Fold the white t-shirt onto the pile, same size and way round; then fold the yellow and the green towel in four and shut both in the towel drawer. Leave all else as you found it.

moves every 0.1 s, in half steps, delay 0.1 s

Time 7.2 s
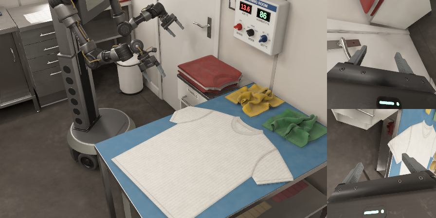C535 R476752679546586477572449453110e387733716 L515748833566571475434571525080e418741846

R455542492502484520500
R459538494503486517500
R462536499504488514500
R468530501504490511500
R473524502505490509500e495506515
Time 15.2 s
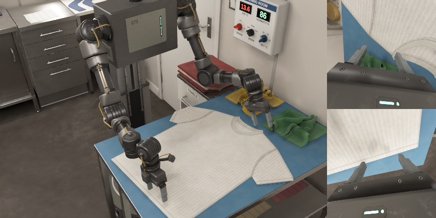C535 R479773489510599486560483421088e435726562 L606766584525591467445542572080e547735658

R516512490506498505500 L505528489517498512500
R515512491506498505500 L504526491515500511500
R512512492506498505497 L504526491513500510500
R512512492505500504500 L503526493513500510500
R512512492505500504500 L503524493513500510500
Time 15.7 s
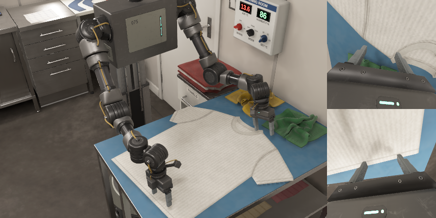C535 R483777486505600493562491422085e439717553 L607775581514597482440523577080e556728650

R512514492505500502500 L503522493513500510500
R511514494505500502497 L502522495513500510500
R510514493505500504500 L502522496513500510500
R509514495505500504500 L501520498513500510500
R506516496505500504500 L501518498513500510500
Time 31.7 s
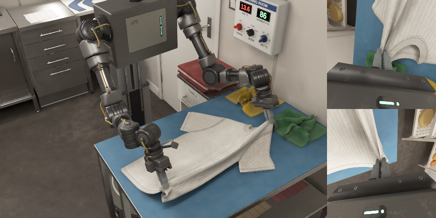C535 R488753481525591467555458428004e437724560 L610753574525591467445542573004e553727645

hold
hold
L500500500498500499500
hold
hold
hold
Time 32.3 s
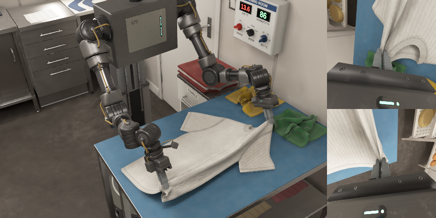C535 R488753481525591467555458428004e437724560 L610753574525591466446542572004e553727645

hold
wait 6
R500496500498500499500 L500496500
R501476494494500495500 L502476495494500495500
R500456489489500491500 L506456487489500491500
R501444487485500489500 L507446484485500489500
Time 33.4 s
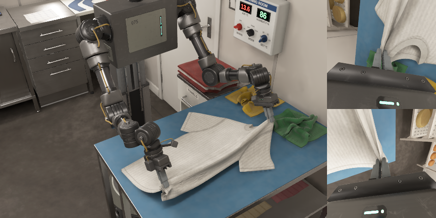C535 R488748480528589463554454429004e438724561 L611748573528588463447547571004e552727645

R501444487485502489500 L507442484485502489500
R502444486485502489500 L507444484485502489500
R502444486485500489500 L507446484485502489500
R504444486485500489500 L507446484485500489500
R503444488485502489500 L507444484485500489500
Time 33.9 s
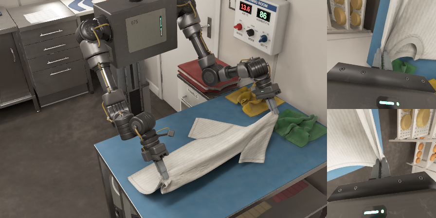C535 R488734476536580452548440436004e440723562 L613734568536580451453560564004e552726643

R501444487483502488500 L507444484485502489500
R499446487483502488500 L507444484485502489500
R499446487485502489500 L507446484483500488500
R501446487485502489500 L507446484483500488500
R503446488485500489500 L507446484484502491500
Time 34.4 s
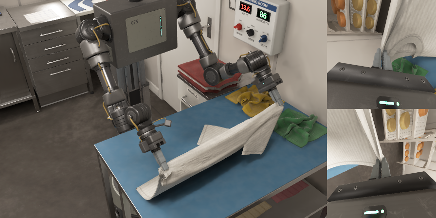C535 R489719473543569441540427444004e441723561 L615719564543568441460573555004e555724643

R503446488485500489500 L507446484484502491500
R502446486485502489500 L507446484485502489500
R500448485485502489500 L507448484485500489500
R499448487486502492500 L507448484487500490500
R500446489488502492500 L507448485488502492500
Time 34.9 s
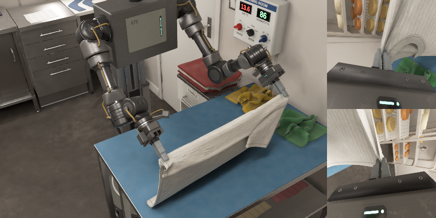C535 R489705469548556433533417454004e440721559 L617705559548556433468583546004e561721644

R500448489490502493500 L507448485490502493500
R501450487490502493500 L506448483490502493500
R501450487490502493500 L507448484490500493500
R500448489488500492500 L506448483488500492500
R500448489488500492500 L506448483488502492500
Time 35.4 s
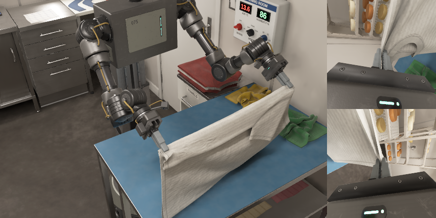C535 R490693466550548428527412460004e440718555 L618693555550548428473588539004e564718641

R500448489490502493500 L507450484490502493500
R501448487490502493500 L507448484490502493500
R499452487490502493500 L506450483491502491500
R499450487490502493500e498488486 L506450483491502491500
R500450489489502491500 L506450483488500492500
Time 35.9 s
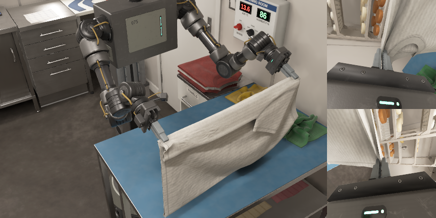C535 R490679462551537423521407469004e440713550 L620679549551537423480593531004e571711640

R502450490488502492500 L507450485488500492500
R500450489490502493500 L507452485490502493500e512482492
R499450488490502493500 L506450483490502493500
R499452487490502493500 L505450480490502493500
R499452487488502492500 L506450483488500492500
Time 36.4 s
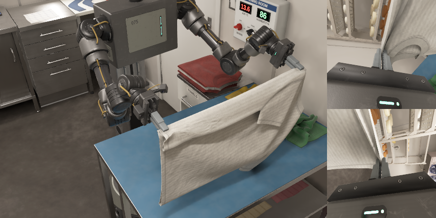C535 R491666459552527419515404477004e438709545 L622666544552527419486596523004e575706638

R500452489488500492500 L506452483488500492500
R502452490490500493500 L507452484490502493500
R500454489490502493500 L507454485490502493500
R499472493 L502472490
hold
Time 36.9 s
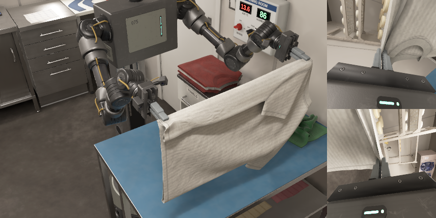C535 R491655457553517417509402485004e436705541 L623655540552517417491599515004e579700637

hold
R499498502
hold
hold
L500498500
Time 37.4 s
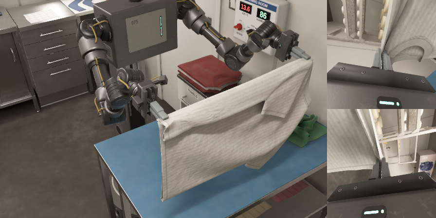C535 R491655457553517417509402485004e436705541 L623655540552517417491599515004e579700637

hold
hold
hold
hold
hold
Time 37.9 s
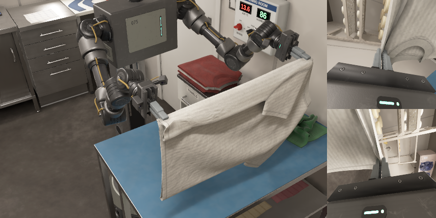C535 R491655457553517417509402485004e436705541 L623655540552517417491599515004e579700637

hold
hold
hold
hold
hold
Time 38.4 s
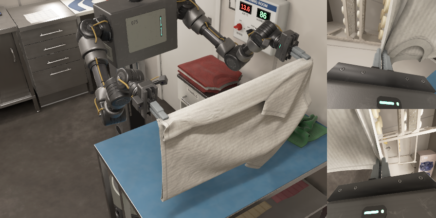C535 R491655457553517417509402485004e436705541 L623655540552517417491599515004e579700637

hold
hold
hold
hold
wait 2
R491510509498500499500 L495510511498500499500
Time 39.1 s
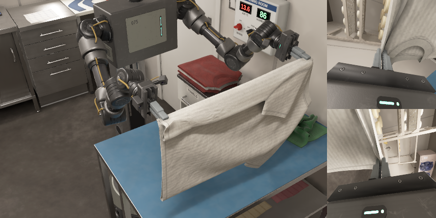C535 R491655457553517417509402485004e436705541 L623655540552517417491599515004e579700637

R484522517497500497500 L492520518496500498500
R480526524 L489526524
R480524524496502498500e486534527 L489526526496500498500
R480526524496502498500 L489528526496500498500
R480528526496502498500 L489528526497500497500e489536530
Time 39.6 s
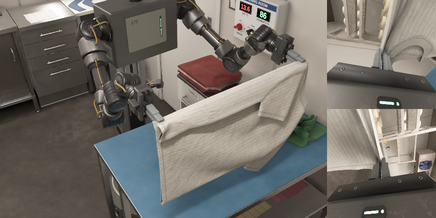C535 R487661461553515416508401487004e433712546 L621661545552515416492599512004e578706642

R479530528497502497500 L487528525497500497500
R479530528497500497500 L484530526496500498500
R479530528496500498500 L485532528
R480532530 L484532530498500499500
R478534534 L483532532
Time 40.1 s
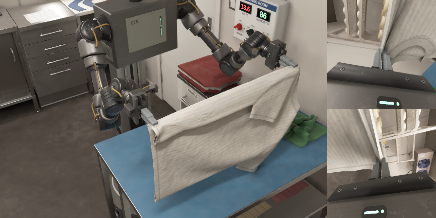C535 R482670470552512416506401490004e426723555 L616670552552512416494599510004e574717653

R477534536 L483534534498500499500
R475534535 L480534535
R475536535499502497500 L480536535
R475536537 L479536537498500499500
R476536539e479532552 L479538537
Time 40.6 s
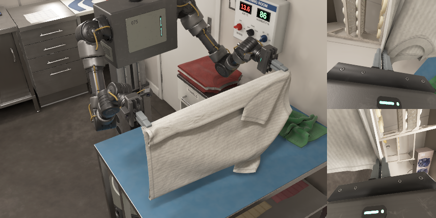C535 R476680479552511415505401490004e419732566 L611680561552511415494599509004e570725664

R476536539e480530555 L480538539
R476538539e476530557 L479538541
R473538540e476530559 L477538540
R472540542498502499500e478528564 L476540539498500499500
R473540540e478526569 L477538540
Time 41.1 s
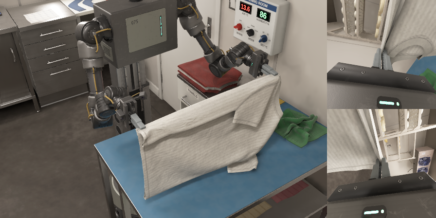C535 R470690490552511415505401490004e413740581 L605690571551511415494599509004e563732678

R475540541e479524572 L477540542
R474540543498500499500e481520572 L477540542
R474540543 L477540542499500497500
R472540542 L475540541
R472540542 L475540541
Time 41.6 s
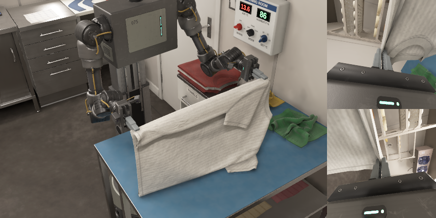C535 R463701501552510415505400491004e407745600 L598701582551510415495600508004e552738692

R473540540498502499500 L476540539
R475542541 L477540540
R475540541 L477540540498500499500
R475540541 L477542540
R474540539 L476540539
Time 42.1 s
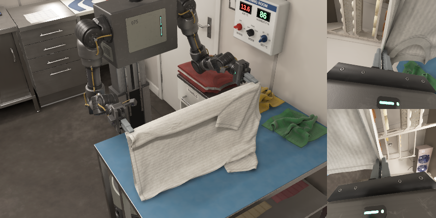C535 R457711511551509415505400492004e402746616 L592711592551509414496600508004e543741703

R474542539 L476540539
R476542539502500501500 L476542538501500503500
R476542539505500502500 L478544538505500504500
R476546539507502503500 L478546538509500504500
R475548541508502506500 L477546540509500504500
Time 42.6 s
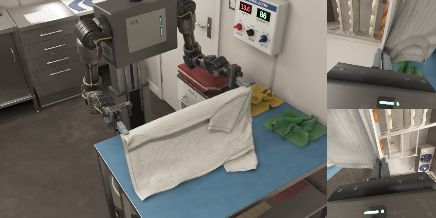C535 R450722522551512415506401489004e396743634 L586722602550512415494599510004e532740717

R474548543508500506500 L477546540508500506500
R475546541509500504500 L475546541508500506500e460488541
R473548540509500504500 L475548541509500504500e456486539
R473548540508500506500 L475548541509498504500e462484540
R472548542508500506500 L476550539508498506500e469480541
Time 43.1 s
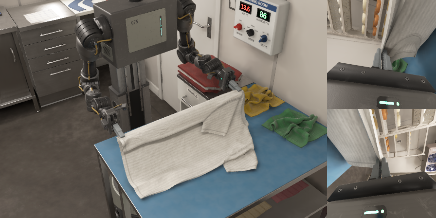C535 R443736534550522416511402481004e389736651 L579736614550522416489597519004e521735731

R474548543509502504500 L476548539508500506500e469480539
R475546541509502504500 L477546540509500504500
R476546539508500506500 L477546540509500504500
R475546537508500506500 L476546538508500506500
R475544537509500504500 L477544536508500506500
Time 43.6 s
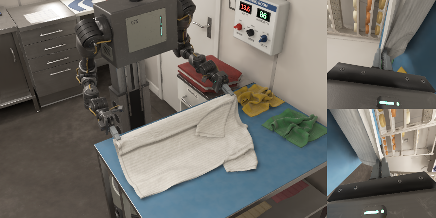C535 R437747544549530418515405474004e386730661 L573747624548530418485595526004e515731739

R477540536509500504500 L480542535509500504500
R480540535508500506500 L480540535509500504500
R481538533508500506500 L481538533508500506500
R482536531510502507500 L482534531508500506500
R480534530512502508500 L482532529511500505500
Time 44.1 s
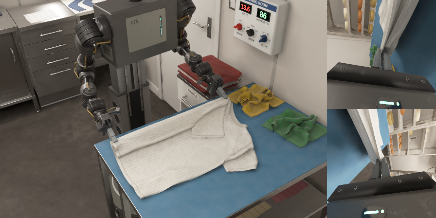C535 R431758553547539421519408467004e383724669 L567758633546538420480592533004e510726746

R482532529512500508500 L482532529513500506500
R482532529514500508500 L483532528514500508500
R483530528514500508500 L483532528514500508500
R483530528514500508500e497490512 L483532528514500508500
R484530526515500507500e498492510 L483530528514500508500
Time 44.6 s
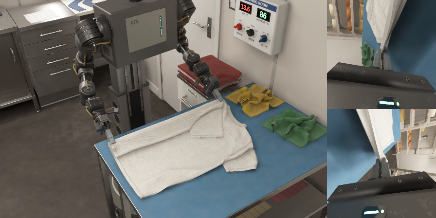C535 R427767562543552426526414455004e381719674 L562767641543551426474586544004e507722751

R484528526515500507500 L484528526514498508500
R484528526514500508500 L485526524514500508500
R484528526514500508500 L485526524514500508500
R485526524514500508500 L485526524515500507500
R487524525514500508500 L485526524515500507500
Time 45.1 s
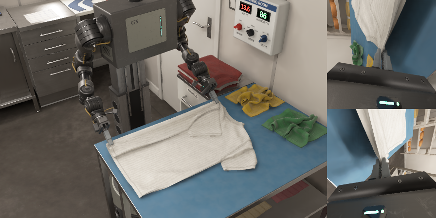C535 R423774569539563433532423445004e379717676 L558774647539563433468578554004e507719753

R488522523514500508500 L486524522514500508500
R487522520514500508500 L487522520514500508500
R487522520514500508500 L488520521514500508500
R488520521514500508500 L488518521514500508500
R489516519512500508500 L489516519514500508500
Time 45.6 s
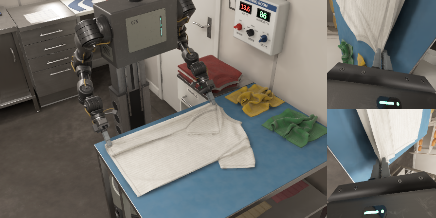C535 R419780574534574442537432436004e378716676 L555780653534573441463568563004e509718755

R493508510508500506500 L492510512
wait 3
R500500500
hold
hold
R498502505 L500502504
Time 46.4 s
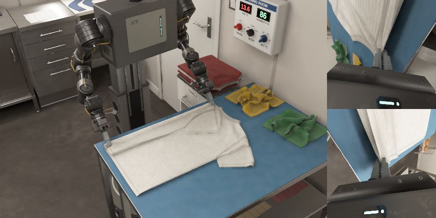C535 R419781576533576444539436434004e378716676 L554781654533576444462565565004e509718755

R498504510498500499500 L498504510
R497506512 L496504514
R497504512499502497500 L497504512499500497500
R497504512 L498502510
R498504510498500499500 L498502510
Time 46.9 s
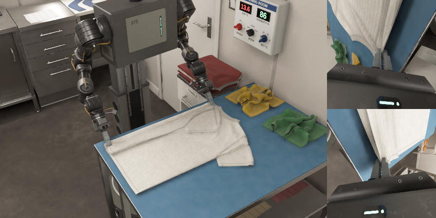C535 R418782578533575443538434435004e379714678 L553782656533575443462566565004e508716756

hold
R498502504500500500510 L498500504500500500510
R498502504500500500505 L498500504500500500505
R498502504502500501511 L498500504500498500511
R499500502
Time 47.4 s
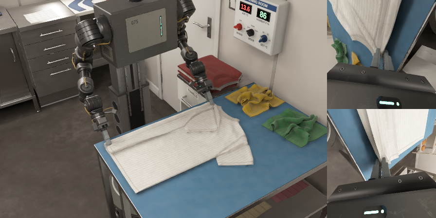C535 R418783580534574442537433436009e379713680 L553782658534575443462566565011e507715758

L500498500500500500500
R498502504
R498502504500500500509 L499500502500500500508
R498500504 L497498501
R495504506504500502510 L496502505502500501509
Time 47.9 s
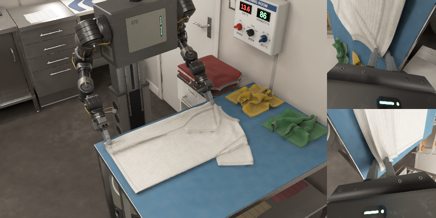C535 R418781579534573441537432437021e379713680 L553782658534574442462567564022e507715758

R494502508 L496500505
R492506514504500502504 L493502510504500502504
R490500517 L492498514
R488496521504500502505 L487494518502500501503
R486486522 L487484520
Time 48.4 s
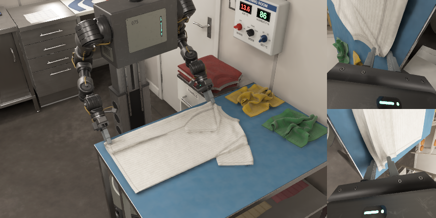C535 R418781579534573441537432437031e379712680 L553781658534575443462567564032e506714758

R487476520 L487474520
R488470521 L488470521
R489470519500500500503 L489468519500500500504
R490470517 L491470516
R492470514500500500504 L492470514500500500504
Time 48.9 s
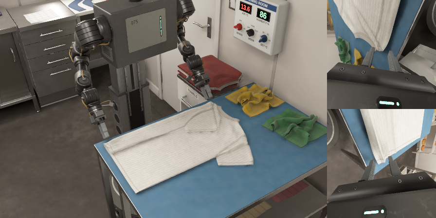C535 R414774586534574442537433436038e375703686 L549774664534575443462566564038e504706764

R497470507 L495470506498500499500
R499472502497500497504 L499472502496502498504
R500472500 L500474500497500497500
R499472502496500498503 L500472500497500497503
R500472500495500498500 L500472500495500498500
